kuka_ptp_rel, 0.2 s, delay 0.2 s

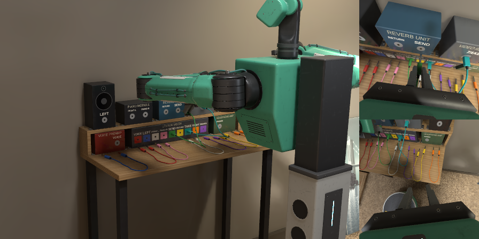R joints 86 86 -66 140 89 -80 35, 433 -333 282, 44 16 -88, 34 -94 0, 37. L joints 85 12 -91 88 46 -80 80, 711 -43 167, 65 0 -76, 0 -100 -1, 12. Torso joints 663. Base. Camera -1108 1249 632, 80 -55 -22, -56 -83 1

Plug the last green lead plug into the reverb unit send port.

R: PTP_REL {A1 0.01, A2 -0.05, A3 0.01, A4 0.01, A5 -0.01, A6 -0.04, A7 0.05}
L: PTP_REL {A1 -0.10, A2 -0.17, A3 0.19, A4 -1.24, A5 0.00, A6 0.90, A7 -1.00}
L: GRIP(0.1)
